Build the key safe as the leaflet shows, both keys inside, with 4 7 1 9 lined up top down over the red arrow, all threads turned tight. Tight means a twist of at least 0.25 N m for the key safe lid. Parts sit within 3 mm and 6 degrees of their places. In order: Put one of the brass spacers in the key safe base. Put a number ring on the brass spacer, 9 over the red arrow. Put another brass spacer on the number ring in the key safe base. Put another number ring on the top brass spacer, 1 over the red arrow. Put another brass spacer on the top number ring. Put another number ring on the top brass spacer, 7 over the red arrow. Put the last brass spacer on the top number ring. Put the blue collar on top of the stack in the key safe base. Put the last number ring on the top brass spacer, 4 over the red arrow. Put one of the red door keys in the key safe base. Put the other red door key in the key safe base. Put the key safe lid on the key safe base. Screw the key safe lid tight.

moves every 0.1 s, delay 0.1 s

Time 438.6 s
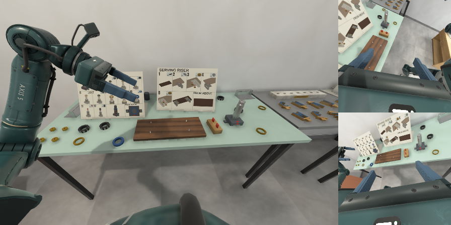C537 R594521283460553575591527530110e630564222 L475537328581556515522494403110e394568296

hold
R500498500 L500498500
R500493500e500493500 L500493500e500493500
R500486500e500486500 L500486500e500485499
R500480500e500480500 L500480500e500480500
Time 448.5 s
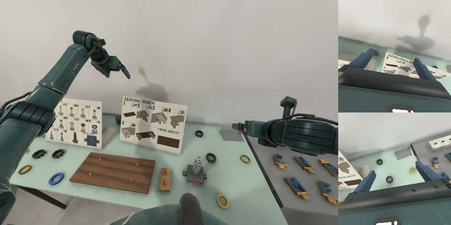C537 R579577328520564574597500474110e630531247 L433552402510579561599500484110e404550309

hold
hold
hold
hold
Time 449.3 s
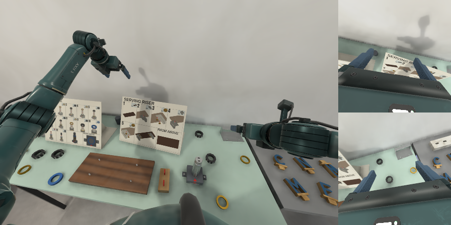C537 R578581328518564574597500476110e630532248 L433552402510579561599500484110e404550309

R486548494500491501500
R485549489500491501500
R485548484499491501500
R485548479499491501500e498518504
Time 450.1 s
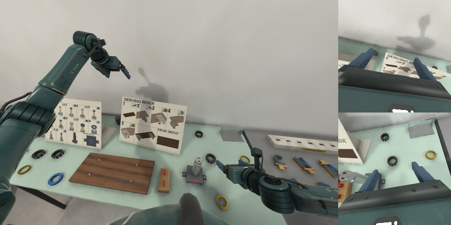C537 R566622315498566575600502501086e629551250 L433552402510579561599500484110e404550309

R489534462499492499500e500523486
R490531462498493499500e500520485
R493522470498495499500e499516486
R496513481499497500500
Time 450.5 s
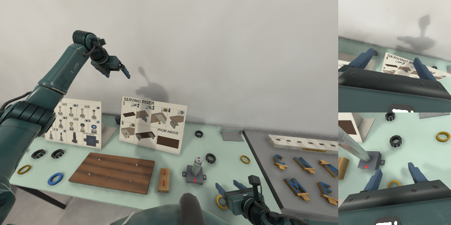C537 R561637299491568573599500512072e629561244 L433552402510579561599500484110e404550309

R498506491500498500500
hold
hold
hold
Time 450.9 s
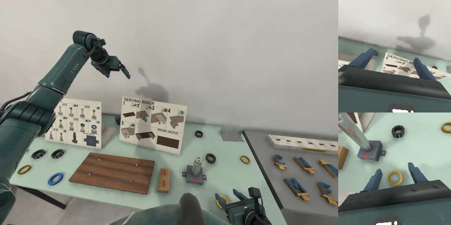C537 R560641294489568572599500516072e628564241 L433552402510579561599500484110e404550309

hold
R497507497
R494514494
R494519494
R496522496
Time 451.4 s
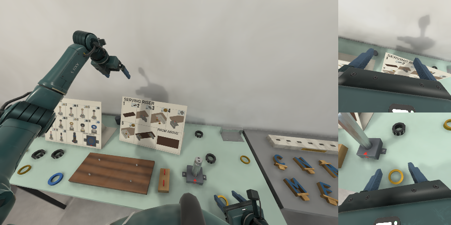C537 R559644293489568572599500516072e627566243 L433552402510579561599500484110e404550309

R498520498
R499515499
R500507499
hold
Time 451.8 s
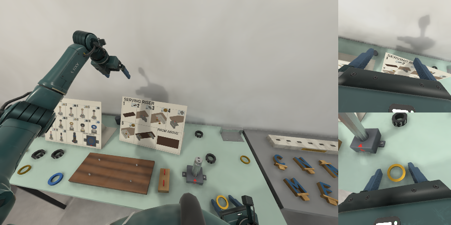C537 R558652292489568572599500516072e624572245 L433552402510579561599500484110e404550309

hold
R500501500499500500460
R500501500499500500460
R501501500500500500460
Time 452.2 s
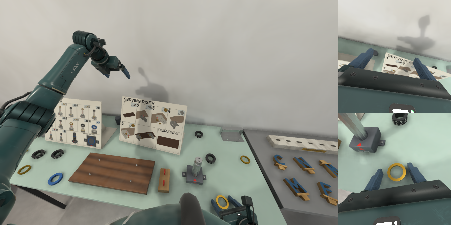C537 R557652291488569572599500516064e624572245 L433552402510579561599500484110e404550309

R502501500500500500460
R502500500500500500460
R501500500500500500490
R500500500500500500490
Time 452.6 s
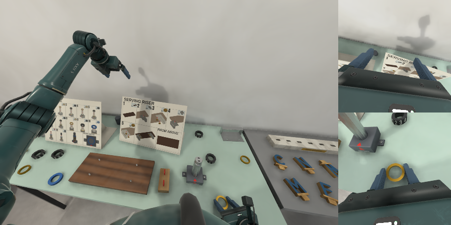C537 R558652291488568572599501516048e625572244 L433552402510579561599500484110e404550309

R499500500500500500490
hold
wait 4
R500495501
R500489503
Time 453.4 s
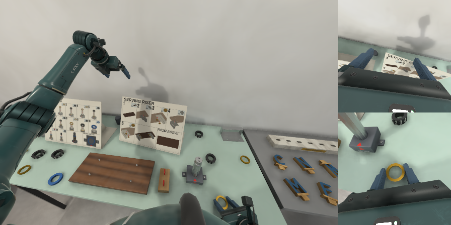C537 R558652291488568572599501516048e625572244 L433552402510579561599500484110e404550309

R501479509501501499500
R501470517501503499500
R501465526501505500500e503484510
R500462533501506500500
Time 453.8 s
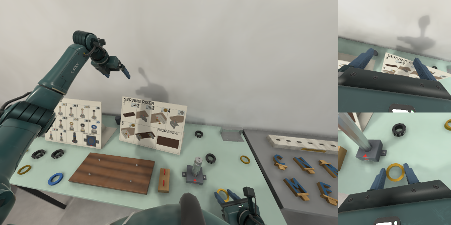C537 R558642297491568573599500513048e626568244 L433552402510579561599500484110e404550309

R499461536501506500500
R500461536502507500500
R501460537502507500500
R500461536501506500500
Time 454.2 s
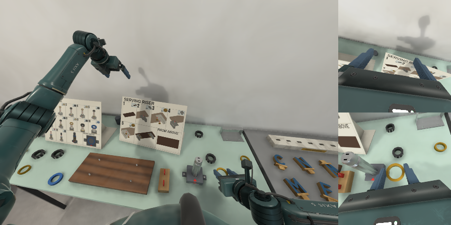C537 R558624312498566575600500503048e626561251 L433552402510579561599500484110e404550309

R499461536502506500500
R498463534502506500500
R489472523e489488524
R478482510500501500500
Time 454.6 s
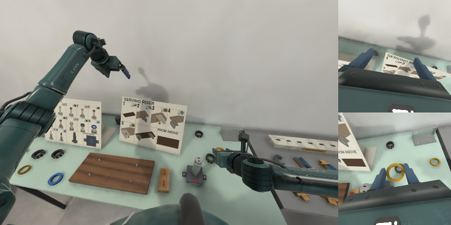C537 R557608327504565576600500495048e624555260 L433552402510579561599500484110e404550309

R467496496499497500500
R458504486498494500500
R459508482498494500500
R464507483498494500500
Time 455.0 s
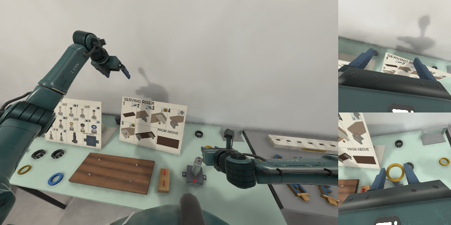C537 R542607324500567575600500500048e616556272 L433552402510579561599500484110e404550309

R475505489498496500500
R486503494499498501500
R494501497499499501500
hold
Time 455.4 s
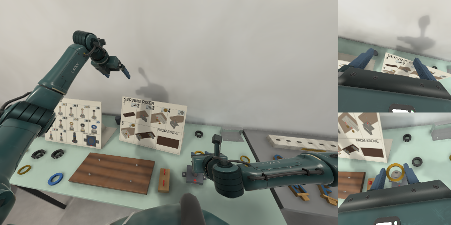C537 R532609320496568573600500505048e608560278 L433552402510579561599500484110e404550309

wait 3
R500500500
hold
hold
R500502500
R500504499
R501507498
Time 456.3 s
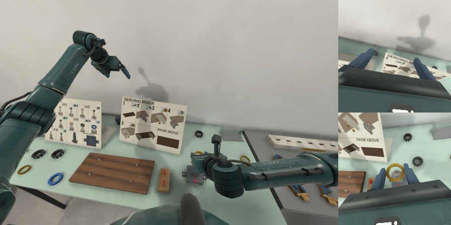C537 R532609320496569573600500505048e608560279 L433552402510579561599500484110e404550309

R501510498
R501515499
R500521499
R500527499
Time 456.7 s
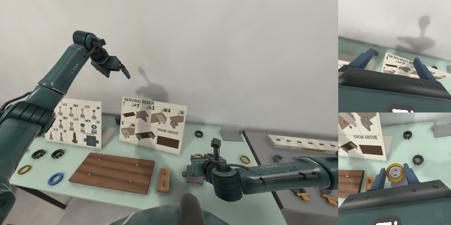C537 R533614319496569573600500505048e608562278 L433552402510579561599500484110e404550309

R500533499
R500539499e494517497
R499542499e492518498
R499541499500499500500
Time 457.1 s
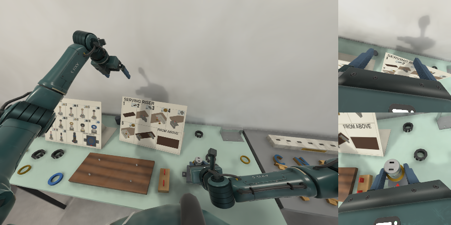C537 R533628319496569573600500505048e606569276 L433552402510579561599500484110e404550309

R500536499
R499525499
R499514499500500500500
R500505499
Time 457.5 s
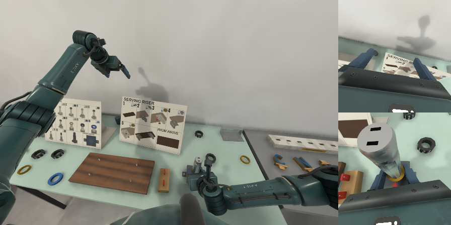C537 R533643320496568573600500505048e603576275 L433552402510579561599500484110e404550309

hold
hold
R499501499500500500523
hold
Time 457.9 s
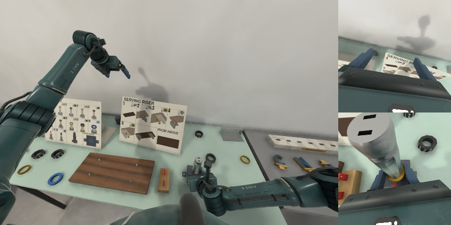C537 R533645320496568573600500505048e603577274 L433552402510579561599500484110e404550309

hold
hold
hold
R499501500
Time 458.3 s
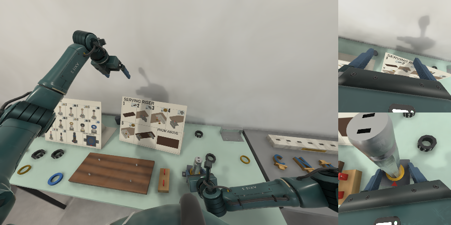C537 R533645319496568573600500505071e603577274 L433552402510579561599500484110e404550309

R500497500499500499507
R500489501
R500474502
R501460501
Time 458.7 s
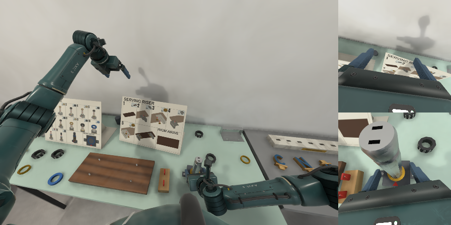C537 R532641319496569573600500506078e603576275 L433552402510579561599500484110e404550309

R501450501
R500448501e507473507
R501448503e507471507
R502453507e506472506
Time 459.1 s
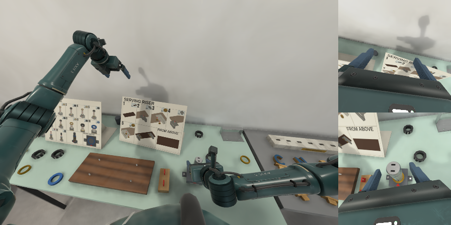C537 R532620319496569573600500506078e607567277 L433552402510579561599500484110e404550309

R504464516501500500500
R508478530502500500500
R512493542502500500500
R514502549502500500500
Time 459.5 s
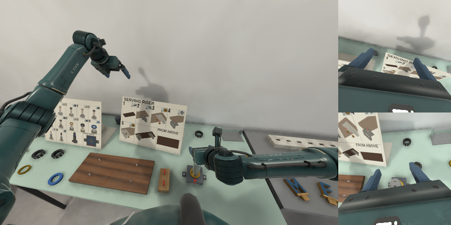C537 R535606329496567574600500506078e610556278 L433552402510579561599500484110e404550309

R515506552502499500500
R515508552503499500500
R514514548503499500500
R513522545
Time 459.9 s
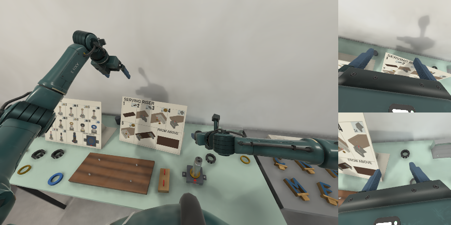C537 R542609351495565576600500506078e610554278 L433552402510579561599500484110e404550309

R512530541502499500500
R511535539503499500500
R511538538503499500500
R511538537502499500500
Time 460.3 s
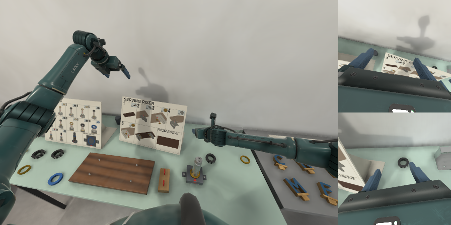C537 R547621370494562578600500507078e605560282 L433552402510579561599500484110e404550309

R510538536502499500500
R509538536502499500500
R508531529502499500500
R506522520
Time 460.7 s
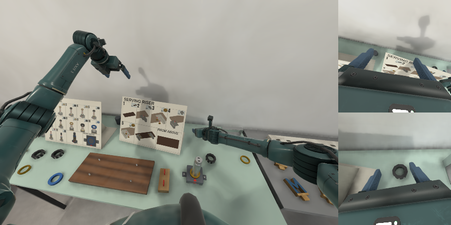C537 R552637386493560580600500508078e594568286 L433552402510579561599500484110e404550309

R503513511501500499500
hold
hold
hold
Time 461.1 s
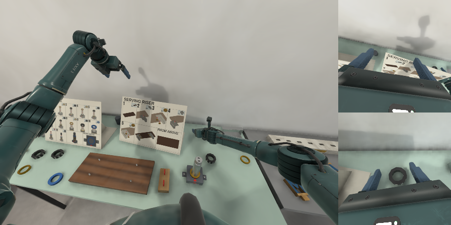C537 R554641390494559581600499509078e587573288 L433552402510579561599500484110e404550309

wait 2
R500506500
R501512500500500501500
R501516499500499501500
R501518499
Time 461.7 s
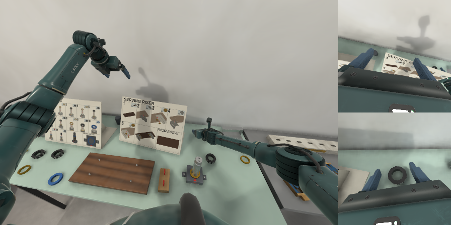C537 R554644390493559581600500508078e586574288 L433552402510579561599500484110e404550309

R500515499
R500510500
R500504500
hold
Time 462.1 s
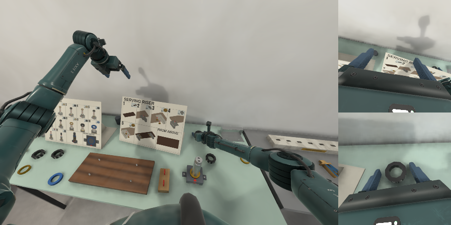C537 R554650390492558581600500509078e582579287 L433552402510579561599500484110e404550309

hold
R500500500500500500460
R500500500500500500460
R500500500500500500460
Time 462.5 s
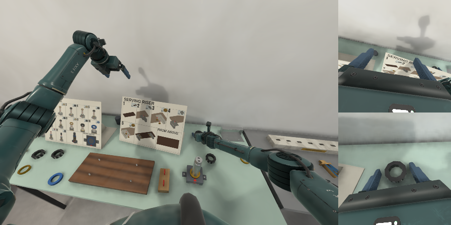C537 R554650390492559581600500509073e582579287 L433552402510579561599500484110e404550309

R500500500500500500460
R500500500500500500460
R500500500500500500490
R500500500500500500490
R500500500500500500490
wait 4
R500495500
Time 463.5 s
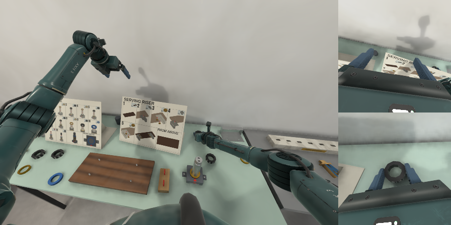C537 R554650390492559581600500509054e582579287 L433552402510579561599500484110e404550309

R499489501500498500500
R494478503502494501500
R488469505505488503500
R482463505508481504500
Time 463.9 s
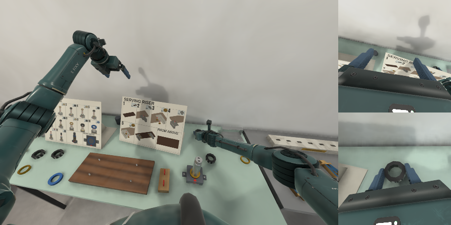C537 R553645391489557581599500513054e585576287 L433552402510579561599500484110e404550309

R478461503509475504500
R477462498509473504500
R478463492509472503500
R481464485508471502500
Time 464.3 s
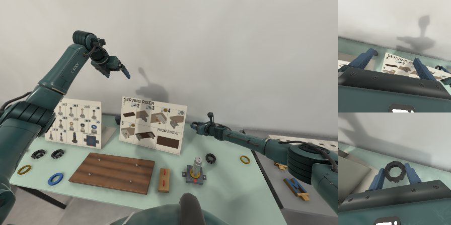C537 R544628392458546579589502546054e592569287 L433552402510579561599500484110e404550309

R484467479507471500500
R489470473506471499500
R493473468504471498500
R498475462503470497500
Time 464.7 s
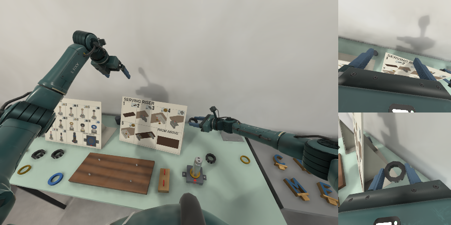C537 R537613383428537558561494579054e598562286 L433552402510579561599500484110e404550309

R503478458502470496500
R510482456501470495500e509478498
R515484454500471494500e508477499
R521485453498472493500
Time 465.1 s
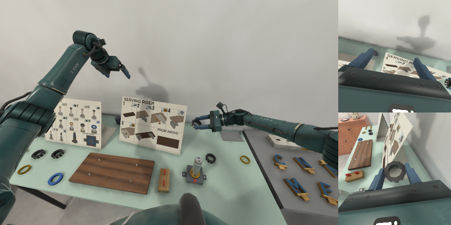C537 R538603365412541523520488597054e603553285 L433552402510579561599500484110e404550309

R526487453497473492500
R531488454496474491500
R532490457496476491500
R525493461496480492500
